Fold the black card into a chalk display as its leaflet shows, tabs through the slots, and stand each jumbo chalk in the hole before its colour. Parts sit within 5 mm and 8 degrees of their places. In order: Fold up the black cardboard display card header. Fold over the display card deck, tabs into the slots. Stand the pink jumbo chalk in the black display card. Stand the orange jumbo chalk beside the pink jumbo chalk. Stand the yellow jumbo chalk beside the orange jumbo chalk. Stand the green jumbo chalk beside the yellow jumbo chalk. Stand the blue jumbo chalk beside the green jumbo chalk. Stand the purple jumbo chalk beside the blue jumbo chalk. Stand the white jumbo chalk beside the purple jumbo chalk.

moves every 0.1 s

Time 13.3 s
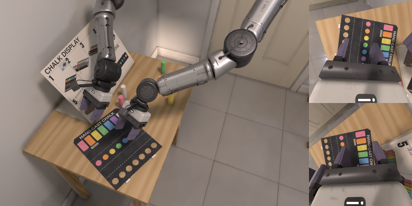C553 R438685376456574449428505569060e455620476 L472687357453571448428504569055e568628402

R500523500e500524500 L500524500e501523500
R500524500e501524500 L500524500e500523500
R500522500e500523500 L500522500e501523500
R500521500e499521500 L500520500e502522499
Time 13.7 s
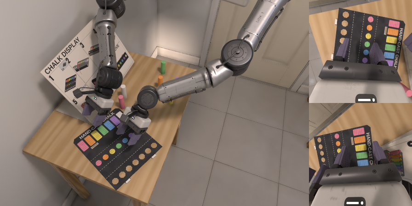C553 R438694376456574449428505569060e455630476 L472697357453571448428504569055e568638402

R500518500e498520501 L500517500e502520497
R500514500e498516501 L500514500e502516497
R500509500e499511501 L500510500e501511499
R500506500e500506500 L500506499e500507500
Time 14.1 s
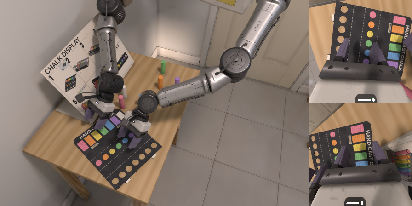C553 R438700376456574449428505569060e454637476 L472703357454571448428504569055e569645402

hold
L500502500
hold
hold
hold
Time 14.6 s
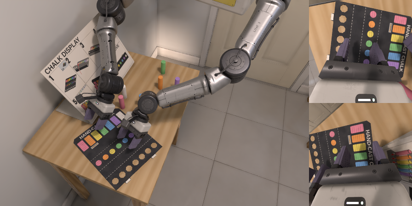C553 R438701376456574449428505569060e454638476 L472703357454571448428504569055e569645402

R500501500 L501516497500501501500
L502530495499501502500
L503532497
L501522500
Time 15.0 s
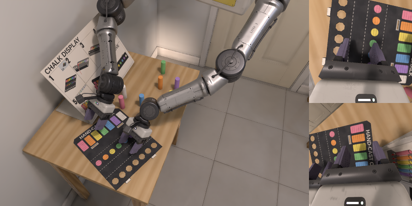C553 R438701376456574449428505569060e454638476 L473712355452570448428503570055e566649406

L500512500
L502511499
L507511497
L510510493
